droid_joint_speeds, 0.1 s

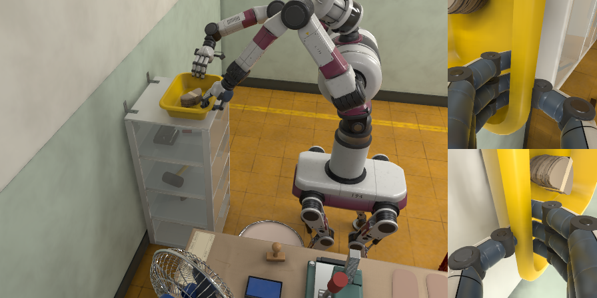R joints 120 16 38 48 14 -59 -99, 769 -77 958, 12 79 -60, 0 61 79, 0, tips 0 -5 143, 23 9 146, 0 12 146, -23 14 146. L joints 161 -9 4 112 -98 4 108, 655 161 947, 54 -8 -84, -84 -1 -54, 0, tips 0 4 142, 23 -11 146, 0 -11 144, -23 -15 145. Torso joints 140. Camera 256 1546 1882, 19 -75 -63, -97 -23 -2

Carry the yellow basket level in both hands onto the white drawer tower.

[-0.05, -0.01, 0.01, -0.04, 0.00, 0.00, -0.02, 1.00, 0.000, 0.000, 0.000, 0.000, 0.000, 0.000, 0.000, 0.000, 0.000, 0.000, 0.000, 0.000, -0.10, 0.25, 0.18, -0.02, -0.03, -0.28, -0.14, 1.00, 0.000, 0.000, 0.000, 0.000, 0.000, 0.000, 0.000, 0.000, 0.000, 0.000, 0.000, 0.000, 0.000]
